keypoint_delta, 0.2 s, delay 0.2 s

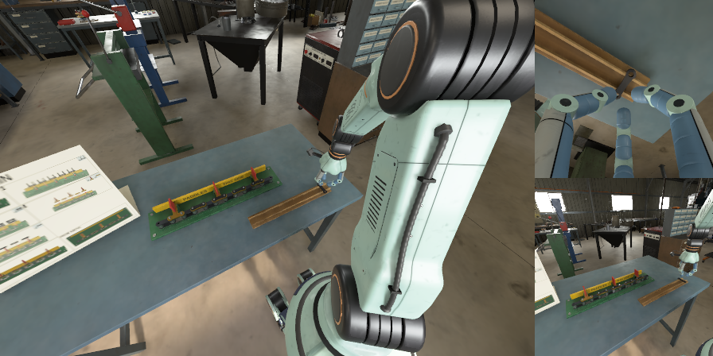R 233 575 435, -1 100 0, 87 1 49, 21, tips 0 -19 146, 16 9 147, -16 9 147. Base. Head -28 52. Camera 643, 0 79 62, 100 0 0

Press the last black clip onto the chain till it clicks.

R504507500498500499507500501t500501500i500500500m500500500
